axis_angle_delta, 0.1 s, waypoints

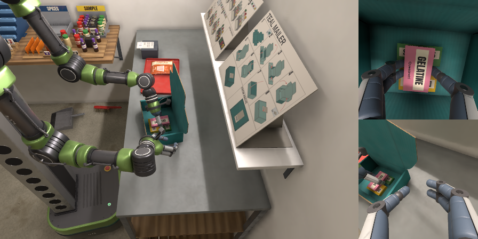R 540 -237 995, 66 39 -64, 51 -86 0, 34, tips 0 -26 146, 12 25 146, -12 25 147. L 537 0 861, 19 0 -98, 0 -100 0, 50, tips 0 33 145, 12 -34 147, -12 -34 146. Base. Camera 437 -776 1806, 16 62 -77, 97 -23 2

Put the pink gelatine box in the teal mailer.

right position: 0.0 0.1 0.0; gripper: 3.5; thumb: 0.0 -0.1 0.0; index: 0.0 -0.1 -0.1; middle: 0.0 -0.1 -0.1
left position: 0.0 0.0 0.2; rotation: -0.68 -0.68 0.28 0.1; gripper: 4.9; thumb: 0.0 0.1 0.0; index: 0.0 -0.1 0.0; middle: 0.0 -0.1 0.0
base: 0.0 0.0 0.0
